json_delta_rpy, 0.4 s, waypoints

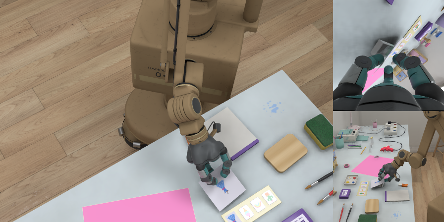R 553 169 55, 46 54 -71, 46 54 71, 22, tips 0 -22 120, 18 11 120, -19 11 120. Camera 1127 117 1360, -49 -8 -87, -21 98 3

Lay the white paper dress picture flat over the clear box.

{"arm": {"position": {"x": -28.7, "y": -33.2, "z": 50.8}, "grip": 0.23, "thumb": {"thumb_x": 0.0, "thumb_y": -5.5, "thumb_z": -0.3}, "index": {"index_x": 4.8, "index_y": 3.5, "index_z": -0.2}, "middle": {"middle_x": -4.7, "middle_y": 2.4, "middle_z": 0.2}}}
